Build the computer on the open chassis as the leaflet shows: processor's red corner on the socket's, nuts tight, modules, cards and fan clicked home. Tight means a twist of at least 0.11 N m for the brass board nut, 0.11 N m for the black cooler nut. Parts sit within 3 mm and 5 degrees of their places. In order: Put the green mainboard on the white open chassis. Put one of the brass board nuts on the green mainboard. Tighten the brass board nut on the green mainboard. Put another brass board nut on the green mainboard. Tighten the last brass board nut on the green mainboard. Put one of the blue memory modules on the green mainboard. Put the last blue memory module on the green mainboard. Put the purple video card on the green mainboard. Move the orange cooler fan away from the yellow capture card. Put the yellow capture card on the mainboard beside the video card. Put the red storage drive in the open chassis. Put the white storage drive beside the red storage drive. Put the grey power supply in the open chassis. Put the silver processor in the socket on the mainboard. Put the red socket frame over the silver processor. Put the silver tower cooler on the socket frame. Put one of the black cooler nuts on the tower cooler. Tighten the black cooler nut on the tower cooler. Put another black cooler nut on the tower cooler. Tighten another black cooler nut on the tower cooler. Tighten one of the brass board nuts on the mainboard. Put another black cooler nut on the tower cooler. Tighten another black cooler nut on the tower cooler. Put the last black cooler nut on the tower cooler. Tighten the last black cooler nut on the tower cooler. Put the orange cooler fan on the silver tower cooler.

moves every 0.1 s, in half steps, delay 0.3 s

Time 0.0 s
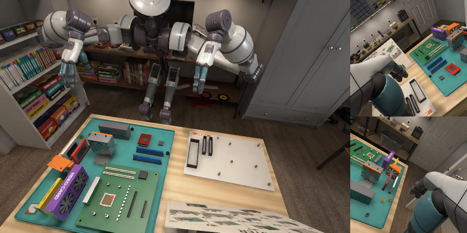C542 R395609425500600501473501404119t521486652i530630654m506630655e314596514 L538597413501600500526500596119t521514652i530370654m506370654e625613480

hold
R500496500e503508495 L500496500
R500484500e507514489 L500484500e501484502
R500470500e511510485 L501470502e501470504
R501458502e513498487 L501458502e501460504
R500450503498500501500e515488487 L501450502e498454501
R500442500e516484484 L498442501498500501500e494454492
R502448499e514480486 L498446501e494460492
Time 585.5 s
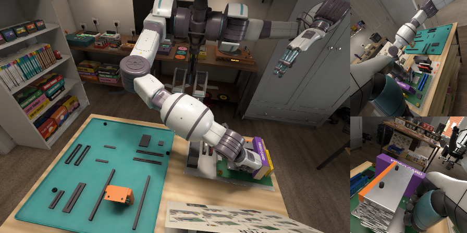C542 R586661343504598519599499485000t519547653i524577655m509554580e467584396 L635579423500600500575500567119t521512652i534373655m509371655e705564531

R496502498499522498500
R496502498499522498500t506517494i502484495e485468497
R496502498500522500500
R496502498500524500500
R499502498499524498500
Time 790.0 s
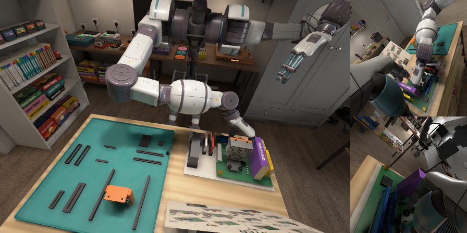C542 R590661370494597476589495455018t521530653i522585655m509554592e456590387 L632579411500600500574500567119t521512652i534373655m509371655e702564519

R499504498500494503500
R499502498500484503500
R500500497501474502500
R498498494503470500500t499501500
R496500495503468500500
R497500497503466500500t499499500
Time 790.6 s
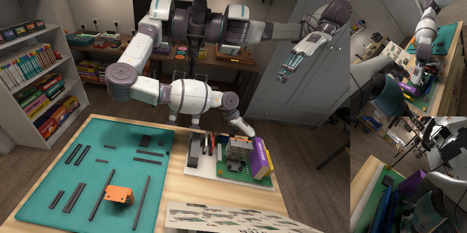C542 R590661371494597476592496461015t522533653i523584655m508554593e456588386 L632579411500600500574500567119t521512652i534373655m509371655e702564519

R499498498503466500500t500499500e498446491
R497498497502468499500
R499498498502468499500
R497502497500468500500
R497502497500466500500
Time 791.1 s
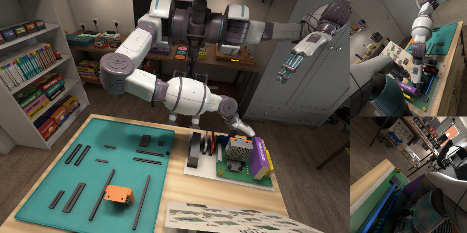C542 R590661370500597476599498489015t521533653i523584655m508554593e454577385 L632579410500600500574500567119t521512652i534373655m509371655e702564519

R499502498500466500500
R499504498500468500500
R499504498500478500500e509492498
R499504496500490500500
Rt500499500
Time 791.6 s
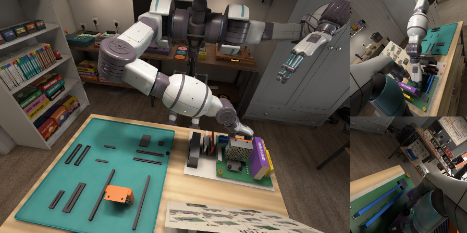C542 R590661370507597477598498520015t521533653i523584655m508554593e456565383 L632579411500600500574500567119t521512652i534373655m509371655e702564519

hold
Ri500499500
Rt500503500i501496500
Rt500504500i501495500
Ri501495500
Rt500504500i500495500
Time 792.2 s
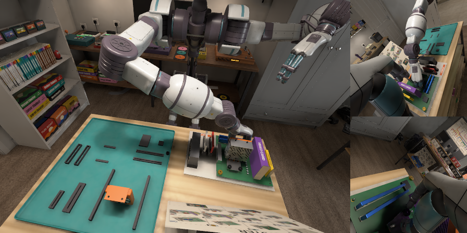C542 R590661369509597477595498530015t522534653i523584655m508554593e457563383 L632579411500600500574500567119t521512652i534373655m509371655e702564519

Rt500504500i499500500
Rt501504500
Rt501505500
Rt501505500
Rt501505500
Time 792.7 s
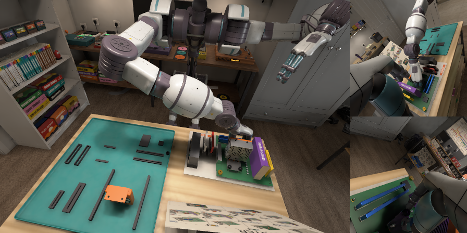C542 R590661369509597477595498530009t521537653i523579655m508554593e457563383 L632579411500600500574500567119t521512652i534373655m509371655e702564519

Rt501505500i500499500
Rt501506500
Rt501506500
Rt501506500
Rt501506499
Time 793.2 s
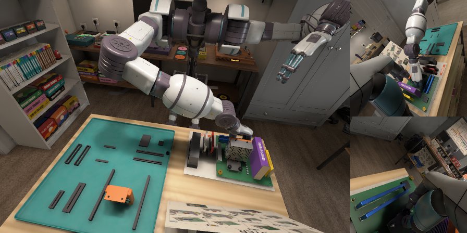C542 R590661369509597477595498530005t520542654i523580655m508554593e457563383 L632579411500600500574500567119t521512652i534373655m509371655e702564519

Rt501503499i500496499
Rt502509497i502489497m500500498
Rt503515495i503482495m500499496
Rt503520493i503479494
Ri503481494m500500496
R500504500m500500496
R500504500502504499500t504519493m500500496
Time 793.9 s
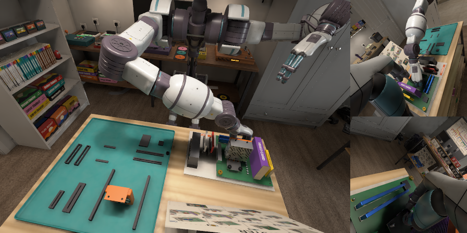C542 R590661369509597477595498530000t520547653i524578655m508554590e457564383 L632579411500600500574500567119t521512652i534373655m509371655e702564519

R500504500500512500500m500500496e498504501
R500504500501518502500
R500504500500518500500t505519493m500500496e491518502
R500504500500514500500
Rt506519493m500500497
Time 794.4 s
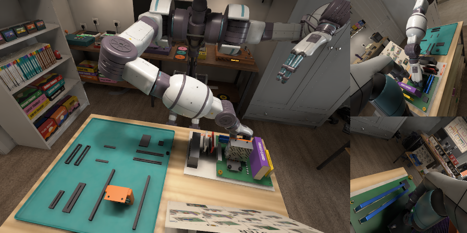C542 R590661369508597477597498525000t519547653i524577655m509554584e457564383 L632579411500600500574500567119t521512652i534373655m509371655e702564519

Rm500501498
hold
hold
R500504500500506500500t507519493m500501499
R500504500500512500500
R500504503500516500500
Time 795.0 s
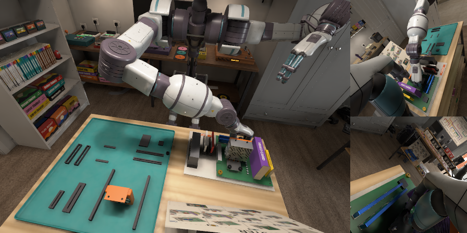C542 R590661369506597477598498517000t519547653i524577655m509555580e456566383 L632579411500600500574500567119t521512652i534373655m509371655e702564519

R500504503500518500500
R501502502500516500500e497518503
hold
hold
hold
